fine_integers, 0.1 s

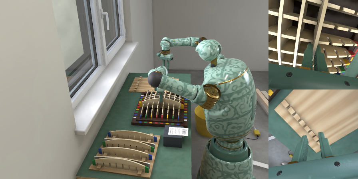R 589 -347 181, 0 0 -100, 98 -18 0, 25. L 472 74 114, -1 1 -100, -26 97 1, 5. Base. Camera -97 1543 1001, 42 -79 -45, -90 -44 -6
58898,-34671,18123,-24135,-20035,7,2486,47199,7351,11391,4111,-31099,-118,487,0,0,0

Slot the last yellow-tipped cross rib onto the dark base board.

58897,-34686,18082,-24115,-20030,17,2486,47165,7363,9632,4110,-31095,-101,0,2,5,-1
